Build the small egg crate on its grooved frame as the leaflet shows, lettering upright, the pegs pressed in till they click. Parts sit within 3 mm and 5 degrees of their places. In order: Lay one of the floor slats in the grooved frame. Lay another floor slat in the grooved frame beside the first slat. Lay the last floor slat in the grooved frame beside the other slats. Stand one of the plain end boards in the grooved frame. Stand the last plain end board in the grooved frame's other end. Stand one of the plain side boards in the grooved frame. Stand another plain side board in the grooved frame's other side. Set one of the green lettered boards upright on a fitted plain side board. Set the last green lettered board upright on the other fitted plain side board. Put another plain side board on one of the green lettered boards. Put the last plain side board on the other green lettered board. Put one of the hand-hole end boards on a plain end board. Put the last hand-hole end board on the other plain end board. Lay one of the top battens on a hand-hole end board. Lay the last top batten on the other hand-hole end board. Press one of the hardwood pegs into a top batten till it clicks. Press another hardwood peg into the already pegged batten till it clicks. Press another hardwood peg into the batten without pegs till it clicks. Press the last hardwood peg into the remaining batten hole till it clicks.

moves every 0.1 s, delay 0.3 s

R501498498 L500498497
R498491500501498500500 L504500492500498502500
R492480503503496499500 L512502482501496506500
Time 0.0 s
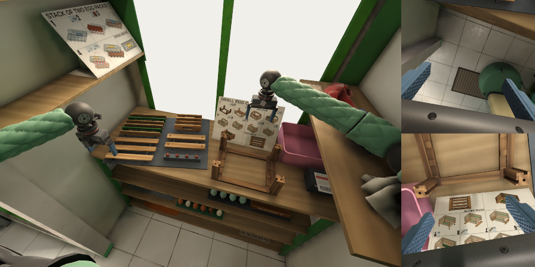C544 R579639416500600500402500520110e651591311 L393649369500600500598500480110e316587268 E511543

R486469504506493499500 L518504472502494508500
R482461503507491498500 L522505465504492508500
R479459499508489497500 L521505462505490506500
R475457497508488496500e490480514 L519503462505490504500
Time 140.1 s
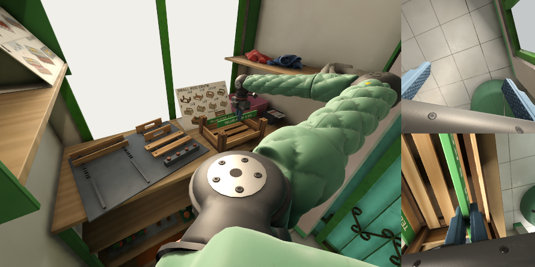C534 R559625463500600500549500413008e627545360 L369657145489598486507514599110e436593043 E428534

R515505494501500499500
R507507497
R502507498e500505501
R501506499e500505501
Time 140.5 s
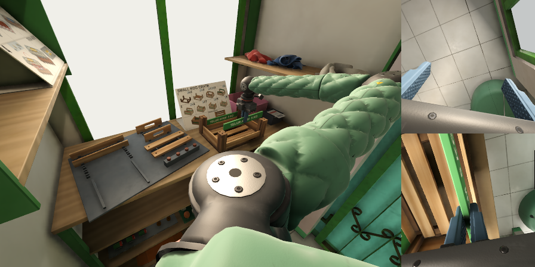C534 R569627459503600502549500413008e631543354 L369657145489598486507514599110e436593043 E428534

R500504498e499503502
R500502498e499502502
R500502498500500500500
R500502498499500501500
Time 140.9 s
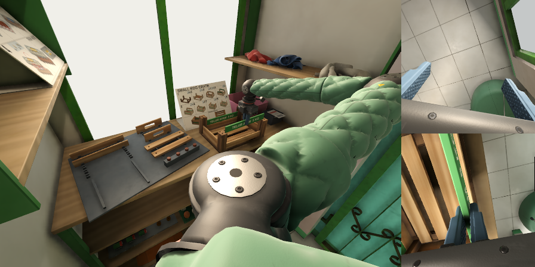C534 R570630459503600502549500413008e632544353 L369657145489598486507514599110e436593043 E428534

R500502499499500502500
R500501499499500502500
hold
R500499499500500501500
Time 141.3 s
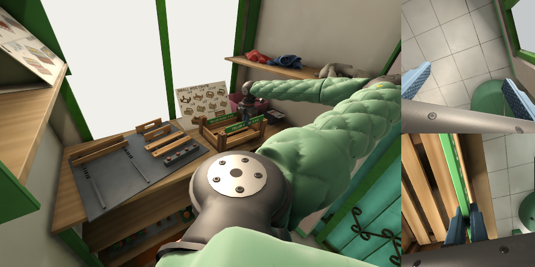C534 R570632459503600502549500413008e631545354 L369657145489598486507514599110e436593043 E428534

hold
hold
R501509499
R502520499
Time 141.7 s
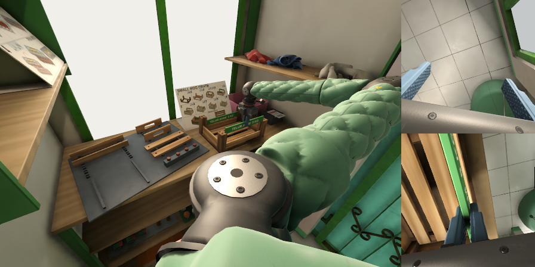C534 R570633459501600500549500413008e631546353 L369657145489598486507514599110e436593043 E428534

R502527499
R501528499e497511506
R500526499e497511506
R500520499e498508504
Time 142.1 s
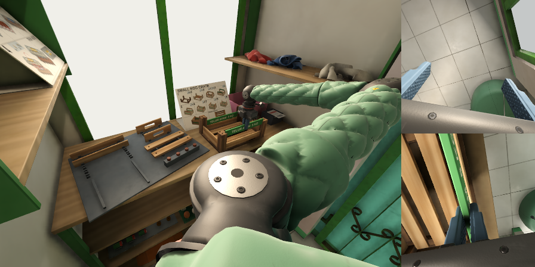C534 R571638459500600500549500413008e631547354 L369657145489598486507514599110e436593043 E428534

R501512499e499505502
R501507499500500500514
hold
R501500499
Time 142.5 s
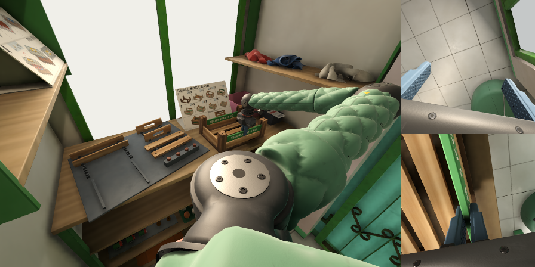C534 R570650459500600500549500413008e630551356 L369657145489598486507514599110e436593043 E428534

hold
hold
hold
R500483498
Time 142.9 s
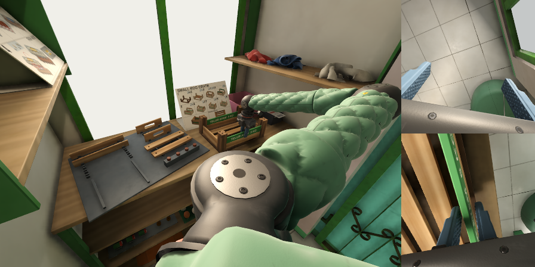C534 R571651459500600500549500413022e630552357 L369657145489598486507514599110e436593043 E428534

R500467498
R501454498e505488491
R498448498500500500518
R481453496
R462463494500499500500
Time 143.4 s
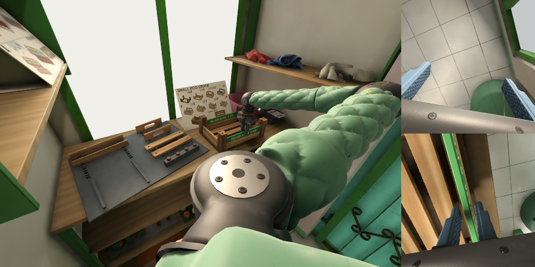C534 R570647458500600500549500413022e630549355 L369657145489598486507514599110e436592043 E428534

R447478493e488496517
R439489491500498500500e484501523
R437496490e481501526
R437498490500498500500e478502529
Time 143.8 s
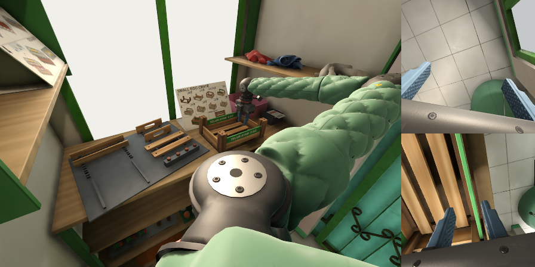C534 R562626458500600501549500413040e630544355 L369657145489598486507514599110e436593043 E428534

R438498490e476503530
R436498489500498501500e473506532
R437499489500498501500e471507532
R438498489500498500500e469506532
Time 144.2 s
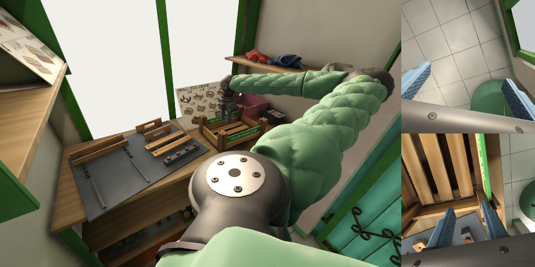C534 R536623454501600501551500414040e623544366 L369657145489598486507515599110e436592043 E428534

R438498489500498500500e467507532
R438498490500498501500e464509532
R438498490500498501500e461509532
R439498490500498500500e459511531
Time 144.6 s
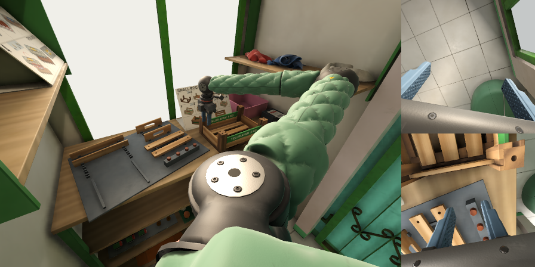C534 R508623450501600501554500416040e610546380 L369657145489598486507514599110e436592043 E428534

R436498489500497500500
R438498490
R438498489500498501500
R438498489500498501500
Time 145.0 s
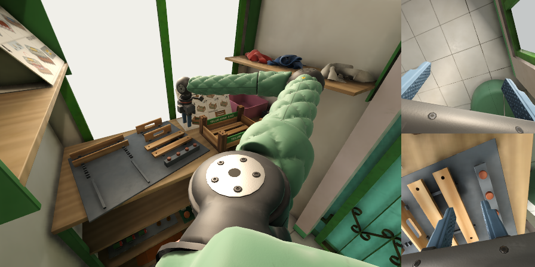C534 R481624446500600500556500417040e594550393 L369657145489598486507515599110e437592043 E428534

R438498490500498500500
R437498489500498500500
R437498489500497501500
R437498490
